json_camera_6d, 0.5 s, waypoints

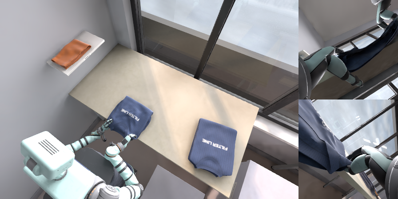R -117 287 1129, 56 6 83, 51 -81 -28, 5, tips 14 30 104, 18 47 105, 4 48 105. L -300 193 1227, 86 -46 23, 1 47 88, 81, tips 13 10 103, 18 -87 105, 3 -89 105. Base. Camera 1151, -3 -46 -89
{"right": {"position": [-0.117, 0.287, 1.129], "rotation": [-0.658, -0.577, 0.484, 0.508, -0.815, -0.280], "gripper": 0.005, "thumb": [0.014, 0.030, 0.104], "index": [0.018, 0.047, 0.105], "middle": [0.004, 0.048, 0.105]}, "left": {"position": [-0.300, 0.193, 1.227], "rotation": [0.512, 0.757, -0.405, 0.007, 0.468, 0.884], "gripper": 0.081, "thumb": [0.013, 0.010, 0.103], "index": [0.018, -0.087, 0.105], "middle": [0.003, -0.089, 0.105]}, "base": [0.000, 0.000, 0.000]}

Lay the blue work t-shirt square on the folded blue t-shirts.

{"right": {"position": [-0.117, 0.287, 1.129], "rotation": [-0.658, -0.576, 0.485, 0.508, -0.815, -0.278], "gripper": 0.000, "thumb": [0.014, 0.044, 0.099], "index": [0.017, 0.038, 0.102], "middle": [0.004, 0.044, 0.103]}, "left": {"position": [-0.308, 0.191, 1.180], "rotation": [0.425, 0.798, -0.428, -0.130, 0.521, 0.843], "gripper": 0.081, "thumb": [0.013, 0.010, 0.103], "index": [0.018, -0.088, 0.104], "middle": [0.003, -0.089, 0.105]}, "base": [0.000, 0.000, 0.000]}
